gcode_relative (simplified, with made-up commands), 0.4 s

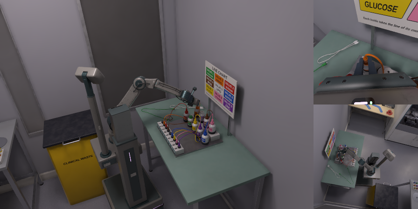R -134 -642 184, 29 -64 -71, -91 -41 -1, 13. Base. Camera -1606 340 1295, 78 -33 -53, -44 -89 -9

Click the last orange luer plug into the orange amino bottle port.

G91 G1 X0.3 Y0.1 Z-9.7 A0.0 B0.0 C0.0 S0.1
